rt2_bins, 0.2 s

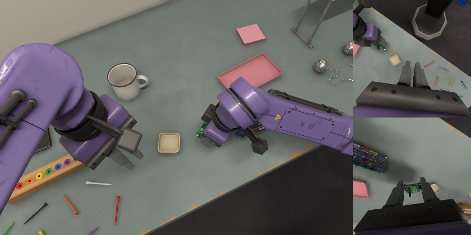R 516 -184 860, 25 9 -96, -39 92 -1, 44. L 510 13 1033, -20 -16 -97, -26 96 -11, 13. Camera 322 0 1448, 43 -21 -88, -56 -82 -8

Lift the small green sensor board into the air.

0 126 133 138 128 122 153 163 136 114 117 117 146 147 221
